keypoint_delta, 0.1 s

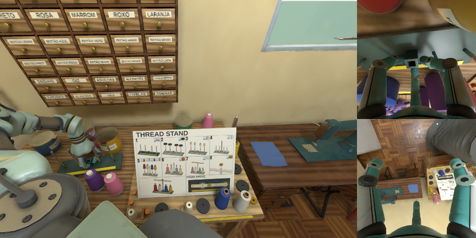R 456 129 -18, 0 100 0, -82 0 57, 142, tips 0 -82 147, 71 41 147, -71 41 147. L -448 655 429, 2 99 -14, 83 6 55, 25, tips 0 16 143, 22 -22 146, -9 -10 143. Base. Camera 1534, 0 65 76, 100 0 0

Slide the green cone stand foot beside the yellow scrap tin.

R500500500m500500500 L499495502514502510487500490t500510503i506503500m487495502 B500500500
